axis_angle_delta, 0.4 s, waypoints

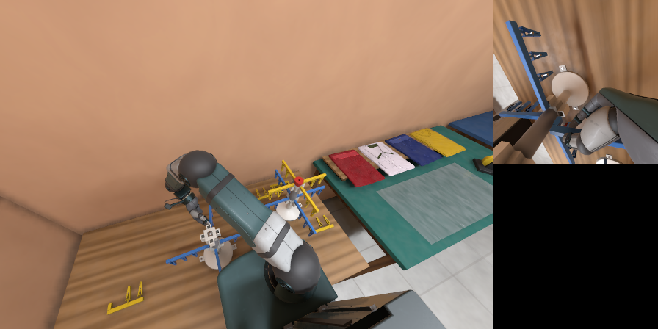R 345 200 169, -84 -54 -5, 4 3 -100, 3, tips 15 34 124, 16 58 125, 6 45 63. Base. Head -20 48. Camera 15 146 881, 63 -23 -74, -34 -94 0

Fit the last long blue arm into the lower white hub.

position: -0.7 -0.1 -0.9; rotation: -0.31 -0.79 -0.53 3.8; gripper: 0.0; thumb: 0.1 0.6 -0.1; index: 0.1 -0.6 -0.2; middle: 0.0 0.0 0.0
head: 0.2 0.0
